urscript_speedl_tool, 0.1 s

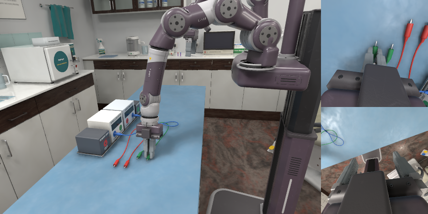R 166 150 1173, -6 100 3, 39 0 92, 94. L -62 467 665, -6 98 -21, -96 0 29, 12. Base. Camera 482, -1 37 93, 100 4 0

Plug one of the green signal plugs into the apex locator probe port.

speedl(in_tool([0.000, 0.000, 0.000, 0.00, 0.00, 0.00]), a=5) # right
rq_move(0) # right
speedl(in_tool([0.007, 0.002, -0.044, -0.05, -0.01, 0.30]), a=5) # left
rq_move(254) # left
set_base([0.000, 0.000, 0.00])
